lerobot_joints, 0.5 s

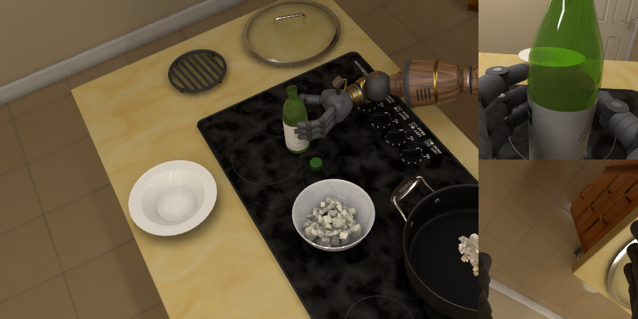R joints 53 0 62 0 -114 -90, 699 -236 1114, 0 0 -100, 0 100 0, 126, tips 0 -75 145, 23 74 147, 0 74 147, -23 74 147. L joints 26 7 51 81 40 19, 753 466 1018, 73 68 0, 68 -73 0, 58, tips 0 42 145, 23 -34 147, 0 -34 147, -23 -34 147. Torso joints 916. Camera 374 1455 2244, 31 -54 -79, -93 -33 -14
{"right_j1.pos": 52.7, "right_j2.pos": 0.0, "right_j3.pos": 61.5, "right_j4.pos": 0.0, "right_j5.pos": -114.3, "right_j6.pos": -90.0, "right_grip.pos": 100, "right_thumb_x.pos": 0.0, "right_thumb_y.pos": -75.3, "right_thumb_z.pos": 145.1, "right_index_x.pos": 23.0, "right_index_y.pos": 73.6, "right_index_z.pos": 146.7, "right_middle_x.pos": 0.0, "right_middle_y.pos": 73.6, "right_middle_z.pos": 146.7, "right_ring_x.pos": -23.0, "right_ring_y.pos": 73.6, "right_ring_z.pos": 146.7, "left_j1.pos": 26.3, "left_j2.pos": 6.8, "left_j3.pos": 51.0, "left_j4.pos": 81.0, "left_j5.pos": 40.1, "left_j6.pos": 19.3, "left_grip.pos": 46, "left_thumb_x.pos": 0.0, "left_thumb_y.pos": 41.9, "left_thumb_z.pos": 145.1, "left_index_x.pos": 23.0, "left_index_y.pos": -34.3, "left_index_z.pos": 147.0, "left_middle_x.pos": 0.0, "left_middle_y.pos": -34.1, "left_middle_z.pos": 147.0, "left_ring_x.pos": -23.0, "left_ring_y.pos": -34.0, "left_ring_z.pos": 147.0, "t1.pos": 915.6}

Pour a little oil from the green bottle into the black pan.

{"right_j1.pos": 52.7, "right_j2.pos": 0.0, "right_j3.pos": 61.5, "right_j4.pos": 0.0, "right_j5.pos": -114.3, "right_j6.pos": -90.0, "right_grip.pos": 100, "right_thumb_x.pos": 0.0, "right_thumb_y.pos": -75.3, "right_thumb_z.pos": 145.1, "right_index_x.pos": 23.0, "right_index_y.pos": 73.6, "right_index_z.pos": 146.8, "right_middle_x.pos": 0.0, "right_middle_y.pos": 73.6, "right_middle_z.pos": 146.8, "right_ring_x.pos": -23.0, "right_ring_y.pos": 73.6, "right_ring_z.pos": 146.8, "left_j1.pos": 26.3, "left_j2.pos": 6.8, "left_j3.pos": 51.0, "left_j4.pos": 81.0, "left_j5.pos": 40.2, "left_j6.pos": 19.3, "left_grip.pos": 31, "left_thumb_x.pos": 0.0, "left_thumb_y.pos": 18.8, "left_thumb_z.pos": 140.6, "left_index_x.pos": 23.0, "left_index_y.pos": -21.3, "left_index_z.pos": 144.4, "left_middle_x.pos": 0.0, "left_middle_y.pos": -21.2, "left_middle_z.pos": 144.4, "left_ring_x.pos": -23.0, "left_ring_y.pos": -21.0, "left_ring_z.pos": 144.4, "t1.pos": 915.6}
